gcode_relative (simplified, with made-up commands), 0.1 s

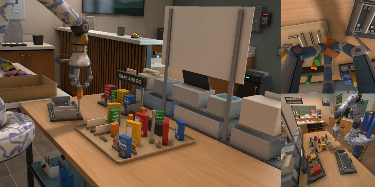R 442 83 188, -1 0 -100, 62 79 -1, 14, tips 0 -13 145, 14 8 145, -14 7 145. Base. Camera -60 -1055 491, 57 78 -25, 81 -58 5

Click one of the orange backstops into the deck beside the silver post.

G91 G1 X1.4 Y26.3 Z-2.2 A0.0 B0.0 C4.8 S0.1
